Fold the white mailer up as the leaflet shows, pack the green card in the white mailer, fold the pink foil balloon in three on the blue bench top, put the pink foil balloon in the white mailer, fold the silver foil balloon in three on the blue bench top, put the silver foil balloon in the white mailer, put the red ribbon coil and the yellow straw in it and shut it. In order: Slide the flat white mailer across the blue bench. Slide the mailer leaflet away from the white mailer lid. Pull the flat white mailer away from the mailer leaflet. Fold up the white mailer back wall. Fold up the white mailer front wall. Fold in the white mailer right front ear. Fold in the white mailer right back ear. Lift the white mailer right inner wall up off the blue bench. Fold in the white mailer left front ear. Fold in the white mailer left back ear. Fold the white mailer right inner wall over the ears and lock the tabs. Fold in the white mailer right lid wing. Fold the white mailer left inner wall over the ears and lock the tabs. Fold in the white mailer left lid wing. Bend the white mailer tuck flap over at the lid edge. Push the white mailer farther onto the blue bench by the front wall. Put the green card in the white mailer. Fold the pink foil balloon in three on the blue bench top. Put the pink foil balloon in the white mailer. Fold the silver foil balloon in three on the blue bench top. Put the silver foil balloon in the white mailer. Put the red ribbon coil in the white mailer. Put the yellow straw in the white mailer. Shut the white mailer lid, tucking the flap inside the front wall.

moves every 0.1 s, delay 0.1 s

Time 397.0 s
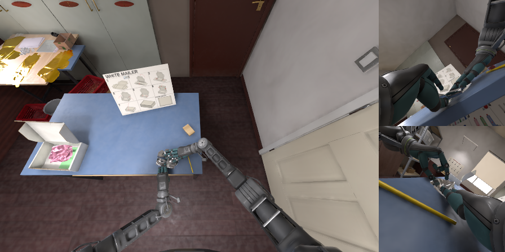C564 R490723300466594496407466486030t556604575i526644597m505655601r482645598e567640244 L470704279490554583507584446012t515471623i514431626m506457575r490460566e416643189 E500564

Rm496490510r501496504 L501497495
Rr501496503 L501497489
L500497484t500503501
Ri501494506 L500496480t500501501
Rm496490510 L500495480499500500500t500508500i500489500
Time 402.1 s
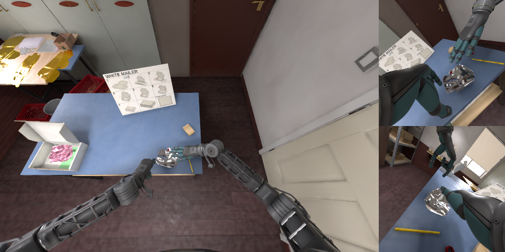C564 R501698293482598501402482509027t556604575i526639603m504653602r482646597e595641231 L456682272500600500484500401039t515490624i515416625m506457575r490460566e377614199 E500564

R460519490501502507500
R468521492501501506500
R478524495i500499500
R486526496i501503496
R493525497
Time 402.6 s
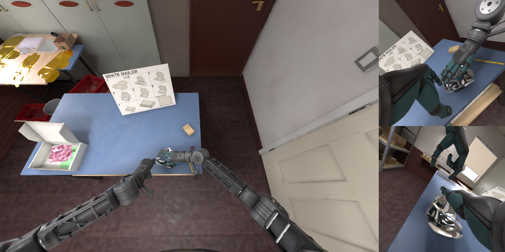C564 R482709289471596503405471512028t556604575i526640601m504653602r482646597e581646228 L456682272500600500484500401039t515490624i515416625m506457575r490460566e377614199 E500564

R497523497
R499521498
R500520499i500503496
R501518500i500499500
R502514500i500500499
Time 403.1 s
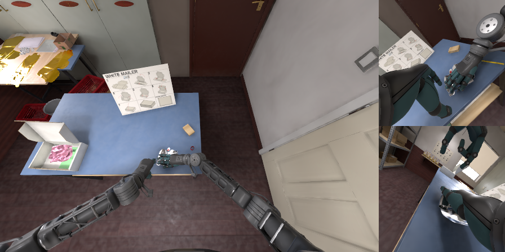C564 R480721287471596503405471512028t556604575i527641600m504653602r482646597e575646229 L456682272500600500484500401039t515490624i515416625m506457575r490460566e377614199 E500564

R502503500i500500499
R500491499i499500499
R502474500i499500498
R507460503i499500499
R515456505500501498500i500503496
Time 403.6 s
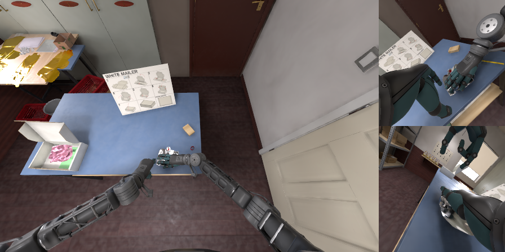C564 R480718288471596503405471511028t556604575i526641600m504653602r483646597e576646228 L456682272500600500484500401039t515490624i515416625m506457575r490460566e377614199 E500564

R522460505500500497500i500499500
R532470505499500494500i501504495
R542478507498500492500
R546483508498500491500
R547483508499500491500
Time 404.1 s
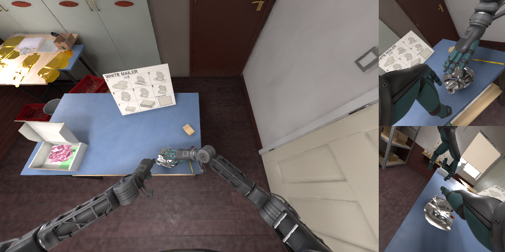C564 R494699291479598503403479512028t556604575i526640601m504653602r483646597e592643229 L456682272500600500484500401039t515490624i515416625m506457575r490460566e377614199 E500564

R547483507499500491500
R544485506499500492500i500499500
R527491504499500495500
R509497501i500503496
hold
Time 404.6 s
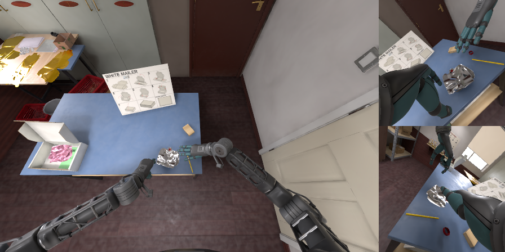C564 R517691294493600501401493513027t556604575i526639603m504653602r483646597e606637230 L456682272500600500484500401039t515490624i515416625m506457575r490460566e377614199 E500564

hold
R484508498500502502500 L510504496505495500500
R467516495501504504500 L518508491510490499500
R459520491501505506500i500499500 L520511486513489499500
R461521492501505506500i501502497 L517510487514491499500
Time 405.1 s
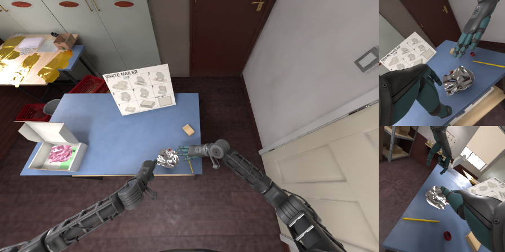C564 R510694293490600502402490515028t556604575i526641600m504653602r483646597e602639229 L460684271500600507491507401039t515490624i515416625m506457575r490460566e382619194 E500564

R469522496501504504500i500499500 L514509488515494499500
R479525496501503503500i501504494 L511509487517497500500e515507475
R489528498 L508510484518498500500e512503478
R497530499 L508510484518500500500
R500530501 L507510485518500500500
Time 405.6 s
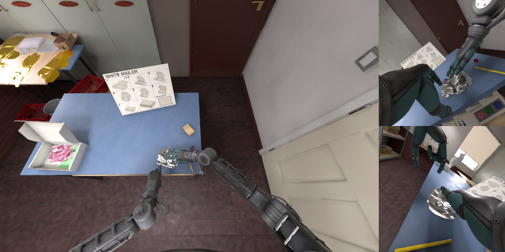C565 R496707290484599503404483522028t556604575i526640601m504653602r483646597e590644227 L467688265499594535502535406039t515490624i515416625m506457575r490460566e392625180 E500564

R500529500 L505512486518500501500
R501522499i500499500 L504514486517500501500
R502513498i500503496 L503516488517501500500
R502508490500496499500i500499500 L502519490518501500500
R501506480499493498500i500500499 L501522490518500500500
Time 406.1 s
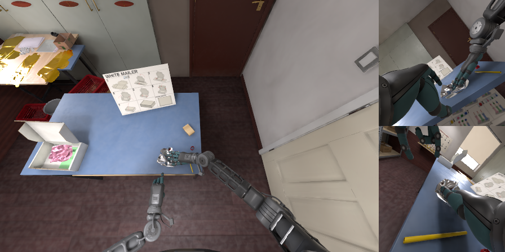C564 R495719290482598504404482521029t556604575i527642599m504654601r483646597e587645227 L470695258498578563501563422039t515490624i515416625m506457575r490460566e399628175 E500564

R500505473499491498500i501500499 L501522492517500500500
R499505472499491498500i501500498m501497503r500501498 L501522495515500500500
R499504472499491498500i502500498 L500519506512500500500
R499504474499491497500i502500497m501496504r500500498 L500516516508500500500
R500504483500494497500i502501496m502496504r500501497 L500514522506500500500
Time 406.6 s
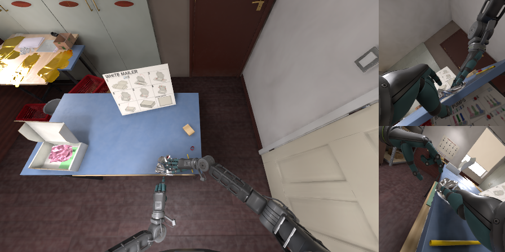C564 R494720279481598502402481508030t556604575i526643598m503655600r482646597e590645224 L470705257499556583501583444039t515490624i515416625m506457575r490460566e409637179 E500564

Ri502502494m502495505r500500497 L499512523505500500500
Rm502495506r500499500 L499508515
R501502498499499498500i500500501m502494508r500498503
Ri499498504r500500502
Rm502493509r500499502
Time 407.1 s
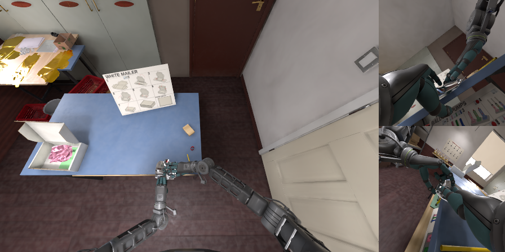C564 R494720275481598501402481504032t556604575i528646592m504656598r482646595e591645224 L470710266499550587501587450039t515490624i515416625m506457574r490460566e415642186 E500564

Ri499498504m502492509r500499502
Rr500498502 L500500500
Ri500500501m501492509r500499502
Rm501492509r500499502
Rm501492509
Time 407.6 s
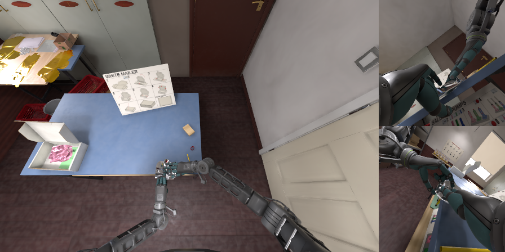C564 R494720275481598501402481503030t556604575i527644597m504655600r482645597e591645224 L470710266499550587501587450039t515490624i515416625m506457574r490460566e415642186 E500564

Rm501491509
Rr500499500
Rm501491509r500500499 Lt500495500i500505500
Rm501491509r500499500
Li500505500
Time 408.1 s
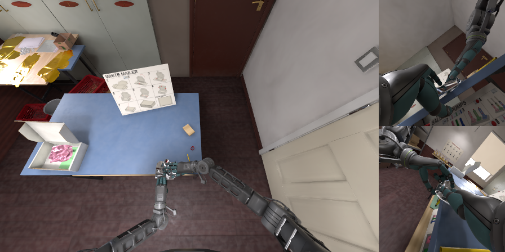C564 R494720275480598501402480503030t556604575i527644596m504654601r482645598e591645224 L470710266499550587501587450038t515490624i515417625m506457574r490460566e415642186 E500564

Rr500500501 Lt500496500i500505500
Rm501490510 Li500505500
Lt500497500i500505500
Rr500499500 Lt500496500i500505500
Rr500501499 Lt500496500i500505500
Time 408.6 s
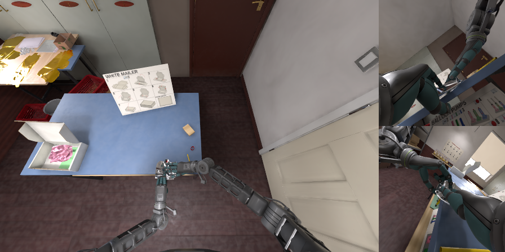C564 R494720275480598501402480503030t556604575i527644596m504654601r482645598e591645224 L470710266499550587501587450028t515484624i515425625m506457574r490460566e415642186 E500564

Rr500500499 Lt500496500i500505500
Rm501490510 Lt500496500i500505500
Lt500496500i500505500
Rm501489511 Lt500496500i500505500
Lt500496500i500500499
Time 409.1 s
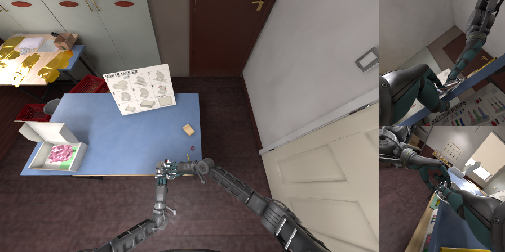C564 R494720275480598501402480503030t556604575i527643597m504654601r482645597e591645224 L470710266499550587501587450019t515478624i515431626m506457574r490460566e415642186 E500564

Lt500496500i500499500
Lt500496500
Lt500496500
Lt500496500
Rm501489512 Lt500496500
Lt500496500
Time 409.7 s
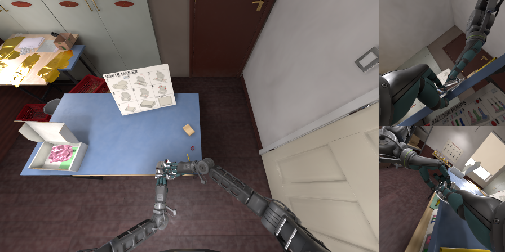C564 R494719275480598501402480503030t556604575i527643597m504654601r482645597e591645224 L470710266499550587501587450012t516471624i515430626m506457574r490460566e415642186 E500564

Lt499496500
Rm501488512 Lt499496500
Lt500496500
Ri500500499 Lt500496500
Rm501488511 Lt500496500
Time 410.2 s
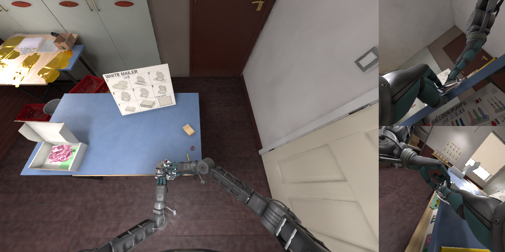C564 R494719275480598501402480503030t556604575i527643597m504654602r482645597e591645224 L470710266499550587501587450007t515465624i515430626m506457574r490460566e415642186 E500564

Lt500496500
Ri500499500 Lt500496500
Ri500499501 Lt500496500
Ri500501500 Lt500496500
Lt500495500
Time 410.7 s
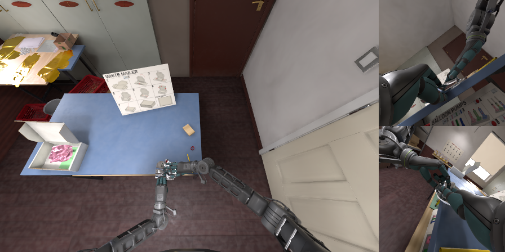C564 R494719275480598501402480503029t556604575i526642597m504653602r482645597e591645224 L470710266499550587501587450001t515460625i515430626m506457574r490460566e415642186 E500564

Ri500499501 Lt500495500
Ri501501499
Lt500499499i500504499
Ri501501500 Lt500493497i501511498m500500498r500500499
Ri501501499 Lm500500497r500500497
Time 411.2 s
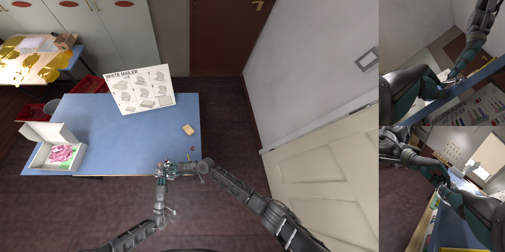C564 R494719275480598501402480503029t556604575i526643597m504653602r482645597e591645224 L470710266499550587501587450000t515455625i515430626m506457574r490460566e415642186 E500564

Lt501496499i501508499m500500497
Lt501497499i501506499m500500497r500500497
Ri500502497 Lm500500497r500500497
Lt500498500i500504499m500500497r500499498
Ri500503496
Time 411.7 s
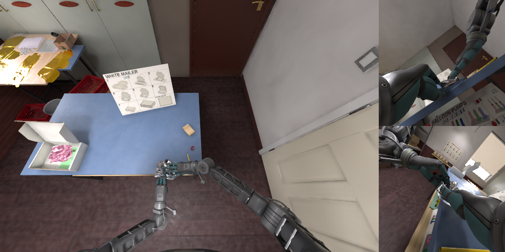C564 R494719275480598501402480503029t556604575i527642599m505653602r482645597e591645224 L470710266499550587501587450000t516452623i515435625m507457570r490460562e415642186 E500564

Ri500503496
Ri500504494 Lt500497499i500504499
Ri501504494
Ri501503494
Ri501503494
Ri501503494
Ri501504493
Ri502504492
Ri502505491
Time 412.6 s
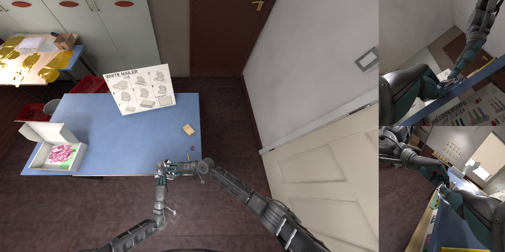C564 R494719275480598501402480503030t556604575i526644596m505653602r482645597e591645224 L470710266499550587501587450000t515452624i515436625m507456568r490459561e415642186 E500564

Ri502505491m500489512
Ri502505491
Ri501504491
Ri501504491
Ri501502495m500488511
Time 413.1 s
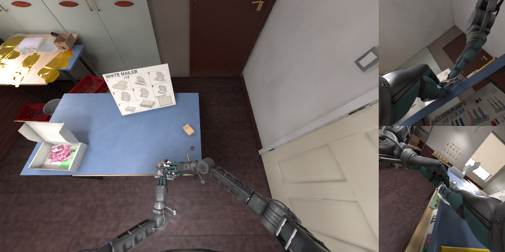C564 R494719275480598501402480503032t556604575i528649589m505654602r482645597e591645224 L470710266499550587501587450000t515452624i515436625m507456568r490459561e415642186 E500564

R501502498i500498503
R499499498i499496505m500489510
R498497498i499497504
R499493498
R499481499m501494506
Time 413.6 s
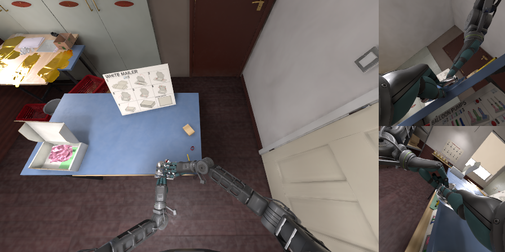C564 R493718275481598501402481503027t556604575i526644597m504649607r482645597e591645224 L470710266499550587501587450000t515452624i515436625m507456568r490459561e415642186 E500564

R502470499i501502497m501497502 Lt500496499
R506466501500500498500i501502498m500506495
R515470500500501498500m500509492 Li501504499
R531477499500504498500i500502497m500508492 Li501505499r500500499
R545484498499505497500i500501499 Lm500500499
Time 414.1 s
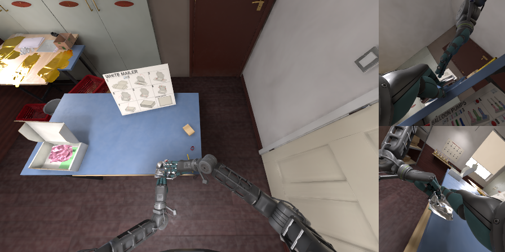C564 R497703275484599501401484504029t556604575i527645596m504651605r482645597e597643224 L470710266499550587501587450000t515452624i515436625m507456568r490459561e415642186 E500564

R552488497498505496500i500499501
R552488498499506496500m500499500 Lt500495498
R551489498499506496500m500503496
R551489498499506496500e535476484 Lm500500499
R551488499499506496500 Li500505499r500499499
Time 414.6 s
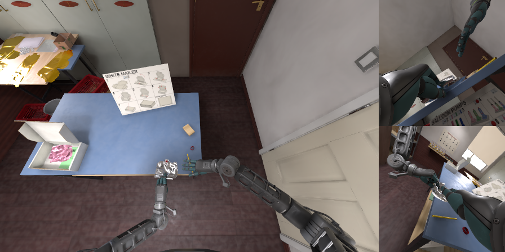C564 R525696274491600501402491515027t556604575i527644596m504649607r482645597e617633216 L470710266499550587501587450000t515452624i516437625m507456567r490459560e415642186 E500564

R551488498499505496500
R552488498499505496500 Li501506499m500500499
R552488498499506496500 Lt501494498
R551488498499506496500
R546489499500505497500 Lt501493498i501506498m500500499
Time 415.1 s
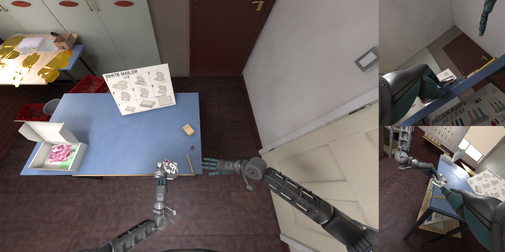C564 R553689273498600500403498526028t556604575i527644596m504650606r482645597e636615210 L470710266499550587501587450000t515453624i516437625m507456566r490458559e415642186 E500564

R528493500500503498500 Lr500500499
Li500507498
hold
Lm500500499
hold
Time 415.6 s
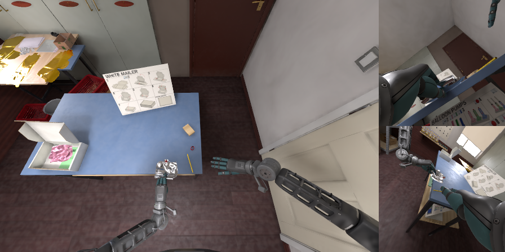C564 R563686273500600500404500530028t556604575i527644596m504650606r482645597e642603208 L470710266499550587501587450000t515452624i515437625m507456566r490458558e415642186 E500564

hold
L500498500
L500487498499500500500m500500499
L500475496498500500500
L500467495497500500500
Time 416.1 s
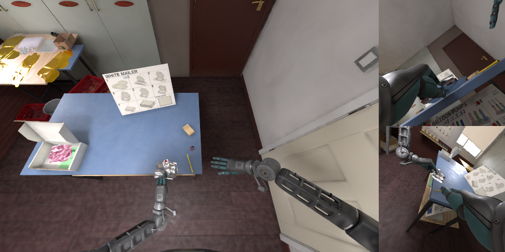C564 R563686273500600500404500529028t556604575i527644596m504650606r482645597e642603208 L470706265499551586501586449000t515452624i515437625m507455565r490458558e413641185 E500564

L500463497496500500500
L500457500494500500500
L500451501493500500500
L500448502493500500500
L501450502493500500500
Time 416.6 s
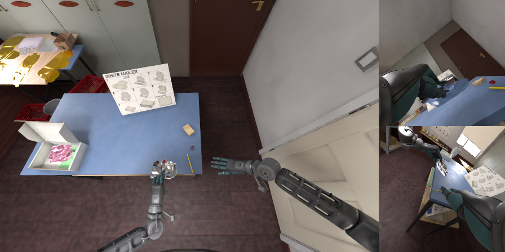C564 R563686273500600500404500529028t556604575i527644596m504650606r482645597e642603208 L470684264498560580501580440000t515452624i515437625m507455565r490458558e400631178 E500564

L501468502r500499499
L501489501499500500500
hold
hold
hold
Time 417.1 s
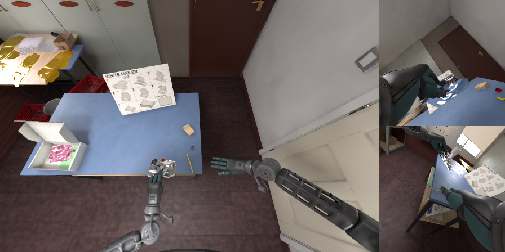C564 R563686273500600500404500529028t556604575i527644596m504650606r482645597e642603208 L470673265498564577501577436000t515452624i515437625m507455565r490457557e395626176 E500564

hold
L500500500
hold
B500504500
B500511500
B500519500
B500527500
